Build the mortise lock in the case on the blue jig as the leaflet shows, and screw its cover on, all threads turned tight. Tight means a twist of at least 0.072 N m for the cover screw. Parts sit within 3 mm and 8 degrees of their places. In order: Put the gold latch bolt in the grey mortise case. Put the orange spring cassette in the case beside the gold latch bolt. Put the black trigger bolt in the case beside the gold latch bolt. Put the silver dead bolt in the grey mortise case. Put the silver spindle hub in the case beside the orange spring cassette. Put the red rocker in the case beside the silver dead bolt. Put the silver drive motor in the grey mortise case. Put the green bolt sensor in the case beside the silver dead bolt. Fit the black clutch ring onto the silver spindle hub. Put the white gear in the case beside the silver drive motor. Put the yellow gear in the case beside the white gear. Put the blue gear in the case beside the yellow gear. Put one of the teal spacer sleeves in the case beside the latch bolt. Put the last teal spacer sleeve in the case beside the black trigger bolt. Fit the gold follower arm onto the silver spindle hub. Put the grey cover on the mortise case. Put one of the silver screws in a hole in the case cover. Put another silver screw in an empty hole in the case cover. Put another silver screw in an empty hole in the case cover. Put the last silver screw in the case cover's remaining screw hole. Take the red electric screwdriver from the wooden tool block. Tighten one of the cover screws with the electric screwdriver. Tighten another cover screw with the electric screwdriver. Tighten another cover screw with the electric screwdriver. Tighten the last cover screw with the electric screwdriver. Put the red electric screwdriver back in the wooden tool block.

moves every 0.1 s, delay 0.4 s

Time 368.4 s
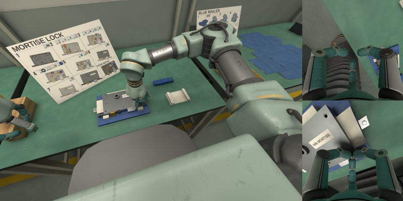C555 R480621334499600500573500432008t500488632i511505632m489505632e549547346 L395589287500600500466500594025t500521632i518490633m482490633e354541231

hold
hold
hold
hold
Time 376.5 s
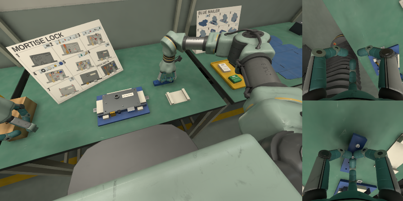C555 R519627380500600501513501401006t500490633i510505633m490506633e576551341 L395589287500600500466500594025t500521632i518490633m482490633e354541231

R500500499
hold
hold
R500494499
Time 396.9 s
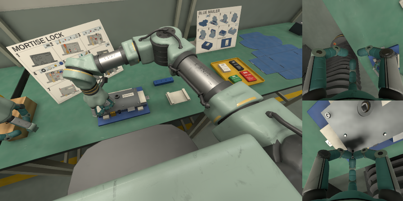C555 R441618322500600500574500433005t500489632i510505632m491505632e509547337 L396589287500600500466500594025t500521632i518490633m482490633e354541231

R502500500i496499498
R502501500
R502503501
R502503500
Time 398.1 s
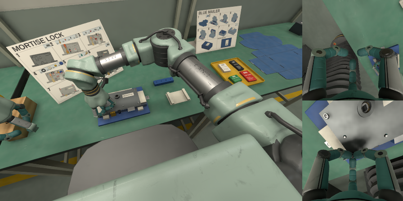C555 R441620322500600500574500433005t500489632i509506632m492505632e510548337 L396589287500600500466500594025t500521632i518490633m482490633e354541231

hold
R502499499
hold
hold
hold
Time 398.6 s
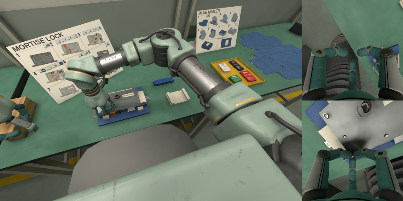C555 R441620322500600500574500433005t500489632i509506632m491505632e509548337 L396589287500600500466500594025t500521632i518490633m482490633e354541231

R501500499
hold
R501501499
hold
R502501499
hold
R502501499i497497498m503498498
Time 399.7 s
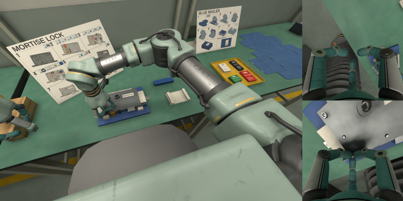C555 R442621322500600500574500433005t500489632i509506632m491505632e510549337 L396589287500600500466500594025t500521632i518490633m482490633e354541231

R501501499
R501501499
R501501499
R501501499
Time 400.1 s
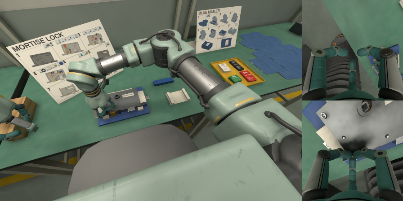C555 R442621322500600500574500433005t500489632i509505632m491505632e510549337 L396589287500600500466500594025t500521632i518490633m482490633e354541231

R501501499
hold
hold
Rt500502499i498499498
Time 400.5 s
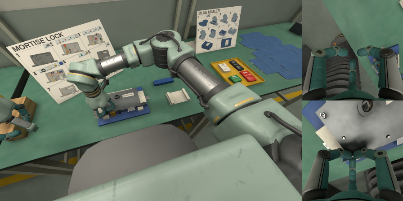C555 R442622322500600500574500433005t500489632i509505632m491505632e509550337 L396589287500600500466500594025t500521632i518490633m482490633e354541231

Rt500501500i499500500m501500500
Rt500499500i501500500m499500500
Rt500498500i502501500m498501500
Rt500496500i503502500m497502500
hold
Rm498501500
Ri502501500m498501500
Rt500498501i502501501m498501501
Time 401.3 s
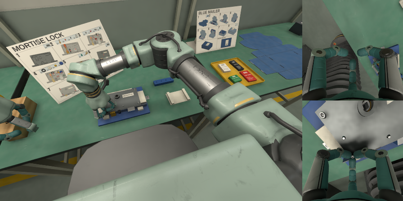C555 R441622322500600500574500433008t500488632i511506632m490505632e509550337 L395589287500600500466500594025t500521632i518490633m482490633e354541231

hold
Rm500500501
R502497500
R502494500
R502487500
R501479499t500501500m499500500
R501473499t500501500
R501471499m499501500
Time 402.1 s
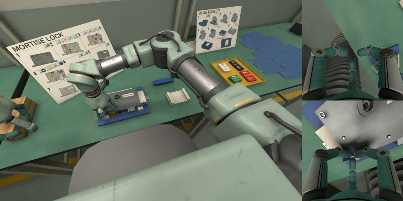C555 R441622322500600500574500433014t500485632i513507632m488507632e509550337 L395589287500600500466500594025t500521632i518490633m482490633e354541231

R501475499
R501482499
R501489499
hold
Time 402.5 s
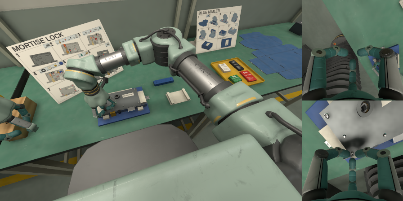C555 R442617322500600500574500433014t500485632i514508632m487507633e510545337 L396589287500600500467500594025t500521632i518490633m482490633e354541231

hold
hold
hold
hold
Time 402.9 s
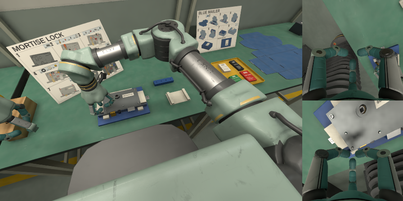C555 R442612322500600500574500433015t500485632i514508632m487508633e510543337 L396589287500600500466500594025t500521632i518490633m482490633e354541231

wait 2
Lt500502502i502499502m498498502
Lt500515511i513492511m487492511
Lt500537516i533481516m467481516
Lt500551512i546474512m454474512
Lt500540504i540477503m460477503
Lt500526497
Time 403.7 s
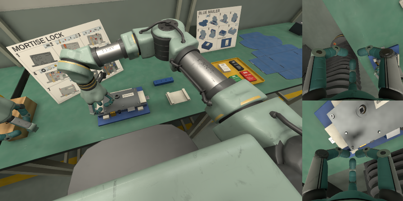C555 R442612322500600500574500433015t500485632i514508632m487508633e510542337 L396589287500600500466500594028t500522634i519489634m481489634e354541231

hold
hold
hold
R506495500 L498494500t500488500i493504499m507504499
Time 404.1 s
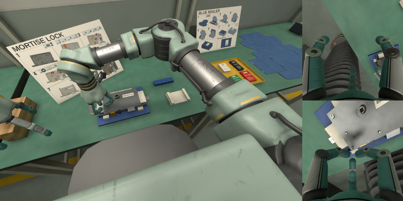C555 R442612322500600500574500433015t500485632i514508632m487508633e510542337 L396589287500600500466500594140t500577648i568461648m432461648e354541231

R512492501 L495489501500498500500t500485500i490506499m510506499
R531486503 L488484504500487500500t500488500i491505499m509505499
R550483505 L482480506500474500500t500493500i491505500m510505500
R568481507 L476479507500460500500t500496500i490506500m511506500
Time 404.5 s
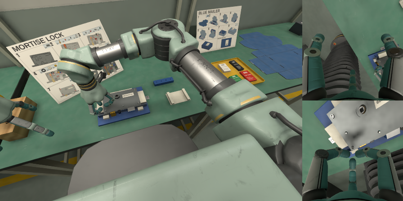C555 R442612322500600500574500433015t500485632i514508632m487508633e510542337 L396589287500600500466500594142t500582646i571459647m430460647e354541231

R579481508 L474478508500452501500t500496500i490506500m511506500
R584481509 L472479508500448501500t500495500i490506500m510506500
R586481508 L471479509500447501500t500493500i490506500m510506500
R586481509 L471479509500446500500t500492500i490506500m510506500
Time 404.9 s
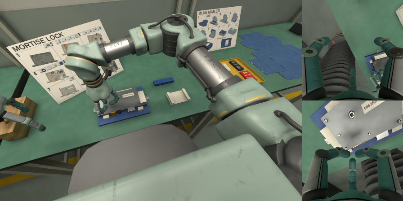C555 R450608323500600500574501433015t500485632i514508632m486508633e516540339 L392585288501600500454500589116t500566647i558467647m443467647e354540231

R586481508 L471479509500446500500t500492500i490506500m510506500
R587481508 L471479508500446500500t500492500i496502500m504503500
R587482508 L471479508500446501500t500492500i496502500m504502500
R587482508 L471479508500446501500t500491500m502501500
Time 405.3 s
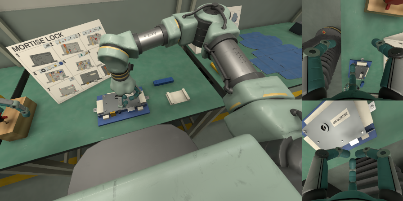C555 R474603326499600501574501433015t500485632i514508632m487508633e539536344 L383579290500600500416500554092t500559647i545474647m456474647e354539229

R586482509 L471479509500446501500t500499500i496502500m504502500
R586482508 L471479509500446500500t500496499i491505498m508505498e502488507
R586481508 L470479509500446500500t500499500i499501500m501500500e503483507
R586482508 L470479509500446500500t500494499i496502499m503502499e504478507
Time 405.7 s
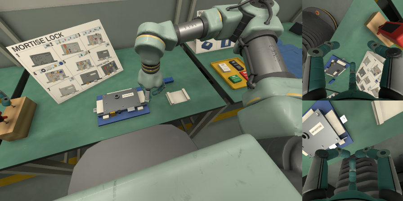C555 R499598329499600501574501433015t500485632i514508632m487508633e565532343 L374573293500600500400500501075t500549647i538478647m462478647e354538229

R584483508 L470479508500446501500t500497500i504498501m496498501e504480508
R577486507 L471479508500446501500e505479509
R566489506 L470480508500446501500e505480511
R547495504 L469482509500446500500e506480512
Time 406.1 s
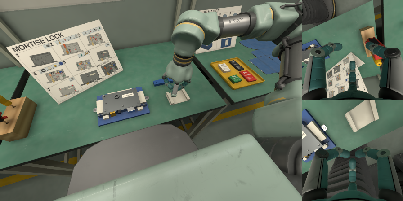C555 R524593332499600500574501433015t500485632i514508632m487508633e592530333 L364568296501600500415501448065t500544646i533481646m467481646e354535231

R529499502 L468485509500446500500m499499500e506481513
R514501501 L468493509500446500500
R506501500500500499500 L470503508500448501500
L477516506500456501500
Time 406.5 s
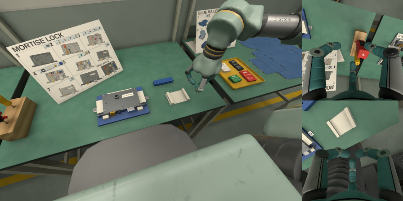C555 R546589335499600500574501433015t500485632i514508632m487508633e613531317 L355562299500600500455500411067t500542646i536479647m464480647e355529233

L485525504500467501500
L492525501500480500500
L497519500
L499511499
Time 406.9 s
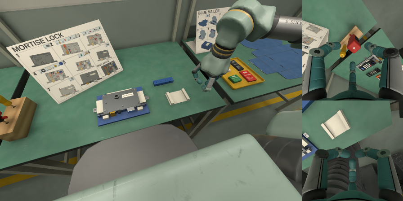C555 R552589336500600500574500433015t500485632i514508632m487508633e618533311 L345561302500600500513500401068t500542646i536479647m464479647e357526236

hold
hold
hold
hold
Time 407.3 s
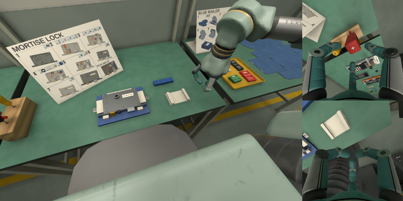C555 R552589335500600500574500433015t500485632i514508632m487508633e618533311 L343567303500600500530500405068t500542646i536479647m464479647e356530237

hold
hold
R500499499 L502499499
hold
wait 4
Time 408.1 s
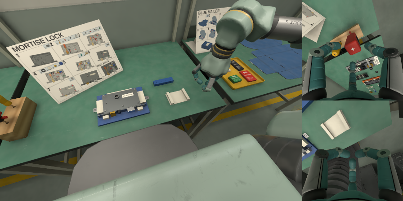C555 R552589336500600500574500433015t500485632i514508632m487508633e618533311 L343568303500600500530500405068t500542646i536479647m464479647e356531236

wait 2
L500502499
L500507499
L500520499500501501500
L501533498
L501545498
L501550499
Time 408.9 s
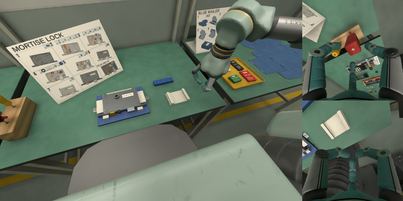C555 R551589336500600500574500433015t500485632i514508632m487508633e618533311 L343569303500600500530500405068t500542646i536479647m464479647e356531236

L501549499
L501542499
L501530499
L501519498
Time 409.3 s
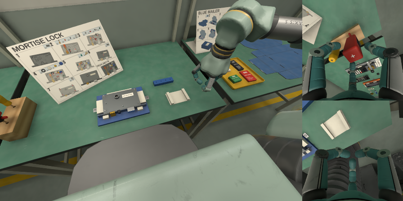C555 R551589336500600500574500433015t500485632i514508632m487508633e618533311 L343578302500600499530500405068t500542646i536479647m464479647e355535235

hold
L501504499
hold
hold
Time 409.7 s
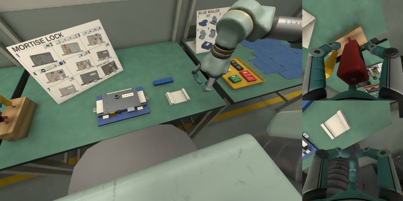C555 R551589336500600500574500433015t500485632i514508632m487508633e618533311 L343592302500600499530500404068t500542646i536479647m464479647e354542233

hold
hold
Lt500496500i496502500m504502500
Li495503500
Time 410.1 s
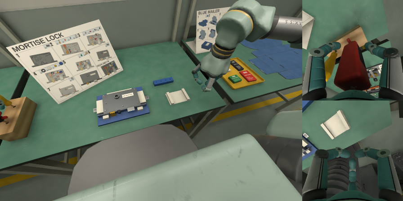C555 R551589336500600500574500433015t500485632i514508632m487508633e618533311 L343593302500600500530500405068t500542646i536479647m464479647e354543233

Lt500496500m504503500
Lt500496500i495503500m504503500
Lt500496500i495503500m504503500
Lt500496500i495503500m505502500
Lt500496500i495503500m505502500
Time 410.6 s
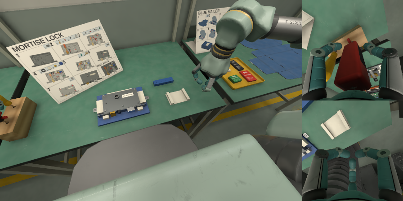C555 R551589336500600500574500433015t500485632i514508632m487508633e618533311 L343593302500600500530500404061t500538646i533481647m466480647e354543233

Lt500496500i495503500m501500500
L501498499t500496501i499500500
Lt500496500
Lt500495500
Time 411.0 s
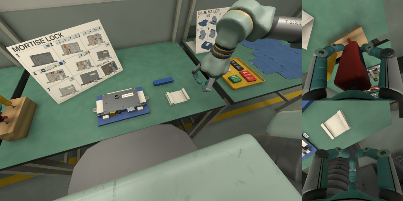C555 R551589336500600500574500433015t500485632i514508632m487508633e618533311 L343593302500600500530500404050t500534646i527484647m471483647e354543233

Lt500495500
Lt500499500i498501499
Lt500489496i483510493m517510494
Lt500478489i469518483m531518484
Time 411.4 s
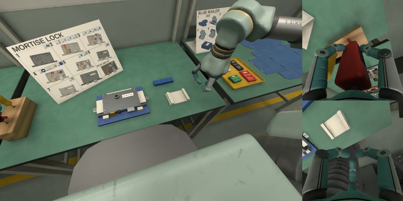C555 R551589336500600500574500433015t500485632i514508632m487508633e618533311 L343593302500600500530500405047t500529647i527485647m470483647e354543233

Lt500470483i462522473m539523474
Li463520474m538521475
hold
Lt500473485
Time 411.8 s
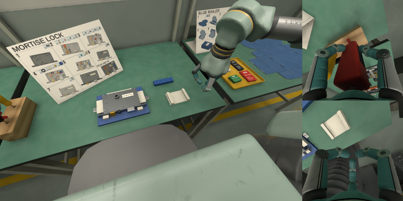C555 R551589336500600500574500433015t500485632i514508632m487508633e618533311 L343593302500600500530500404042t500525646i525486646m472484647e354543233

Li463520475
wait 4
L501496499m539520475
hold
hold
hold
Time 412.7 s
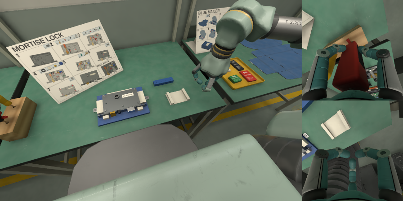C555 R552589335500600500574500433015t500485632i514508632m487508633e618533311 L343593302500600500530500404039t500524645i524487646m473485646e354543233

hold
L502491499
L502483499i462519474m539519475
L502463499
L503446500500501500500
L512437505500508500500
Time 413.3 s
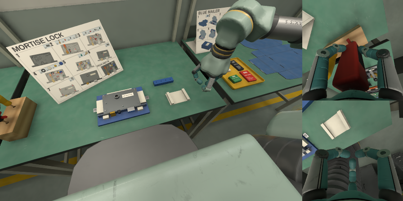C555 R552589335500600500574500433015t500485632i514508632m487508633e618533311 L343593302500600500530500404039t500524645i524487646m473485646e354543233

L525441510500516500500
L543458518500530500500
L557477525500541500500
L566492529500549500500
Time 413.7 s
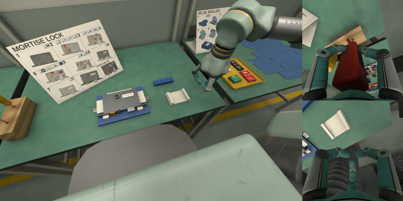C555 R552589335500600500574500433015t500485632i514508632m487508633e618533311 L343583302500600500529500404039t500523645i524487646m473485646e354540234

L570500531500552500500e511490535
L572503531500554500500t500474486i462518475e513492539
L572504531500554500500
L572503531500554499500
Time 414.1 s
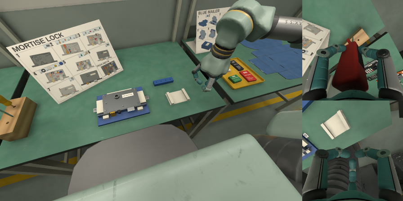C555 R551589336500600500574500433015t500485632i514508632m487508633e618533311 L357571309499600500494500400039t500523645i524487646m473485646e356532241

L572504531500552499500
L574504532500542499500
L576504533500529500500
L578505534501516500500
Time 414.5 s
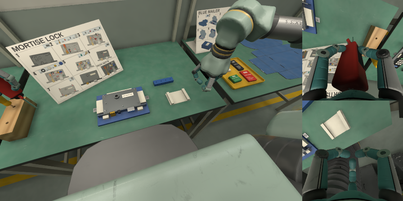C555 R551589335500600500574500433015t500485632i514508632m487508633e618532311 L378573319499600500443499418039t500523645i524486646m473485646e360530253

L580505535
L580505535
L579506534
L571506531
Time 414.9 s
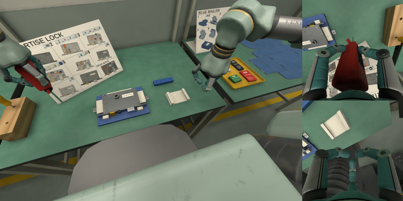C555 R551589335500600500574500433015t500485632i514508632m487508633e618532311 L400575329499600500417499445039t500523645i524486646m473485646e368529268

L561508526i461517474
L542508518
L525507510
L511504504
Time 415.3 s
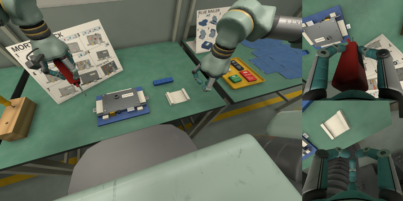C555 R551589335500600500574500433015t500485632i514508632m487508633e618532311 L420577339499600500415499447039t500523645i524486646m473485646e377529281

Lm540519474
L501499499
hold
hold
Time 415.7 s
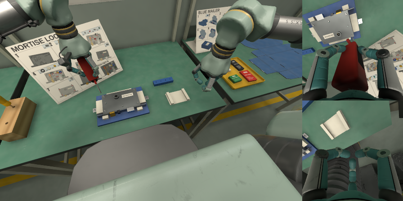C555 R551589335500600500574500433015t500485632i514508632m487508633e617532311 L433580345499600500415500447039t500523645i523486646m472485646e388531292

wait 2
L498499498
hold
Lt500475487i461518474m541518474
L499499498
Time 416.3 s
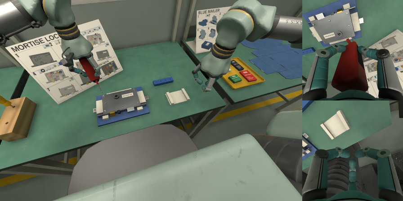C555 R551589335500600500574500433015t500485632i514508632m487508633e618532311 L434580345500600501415500447039t500523645i524486646m473485646e388532292

hold
hold
hold
hold
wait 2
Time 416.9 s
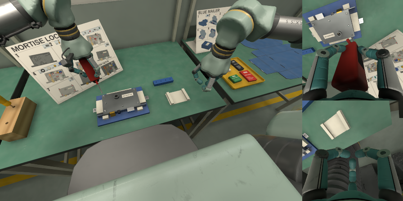C555 R551589335500600500574500433015t500485632i514508632m487508633e618532311 L434580345500600500415500447039t500523645i524486646m473484646e388532292

L499500495500500498500
L499502493500500497500
L499503493
L499504495
L499504497
L499504498t500476488m541518473
L499503498
L499503498
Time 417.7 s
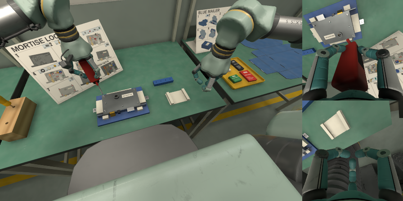C555 R551589335500600500574500433015t500485632i514508632m487508633e618532311 L434581344502600500415502447039t500523645i524486646m473484646e386533291

hold
hold
hold
hold
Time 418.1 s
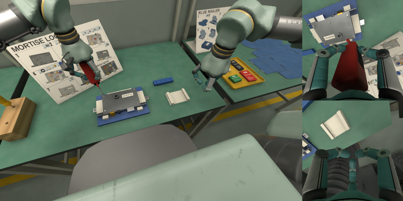C555 R551589335500600500574500433015t500485632i514508632m487508633e618532311 L433583343502600500415502447039t500523645i524486646m473484646e386535291

L500499498
L500502498
L500505498
L500506499
L499507499
L499506499t500477488i460517473m540518474
hold
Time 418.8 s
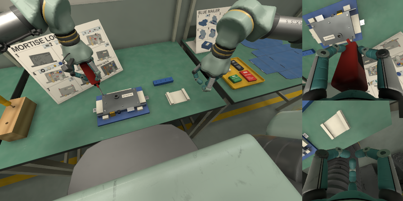C555 R551589335500600500574500433015t500485632i514508632m487508633e618532311 L433584343502600501415502447039t500523645i524486646m473484646e386536291

hold
Li461517474m540517475
L499506498500501500500
hold
